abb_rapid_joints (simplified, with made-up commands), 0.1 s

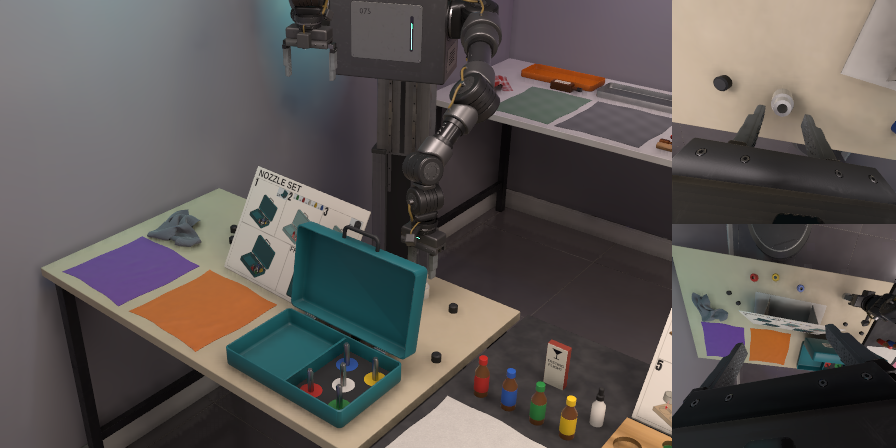R joints 147 -2 -144 95 -29 53 -172, 520 -84 552, 0 0 -100, 0 100 0, 110. L joints 77 14 -124 50 -52 12 -67, 613 250 80, 0 -1 -100, -37 -93 1, 52. Torso joints 915. Base. Camera 2462 703 1230, -83 -31 -47, -34 94 -2
T_ROB_R: MoveAbsJ [147.1,-1.9,-144.2,94.8,-29.5,52.9,-172.3], v10, fine, tool0;
T_ROB_R: g_MoveTo 110.0;
T_ROB_L: MoveAbsJ [76.6,13.8,-124.2,50.0,-52.1,12.4,-67.2], v10, fine, tool0;
T_ROB_L: g_MoveTo 51.7;
Set_torso [915.2];
Set_base [0.0,0.0,0.0];

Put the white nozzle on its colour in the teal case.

T_ROB_L: MoveAbsJ [73.4,11.6,-125.5,44.0,-50.1,14.3,-68.9], v300, fine, tool0;
T_ROB_L: g_MoveTo 43.9;
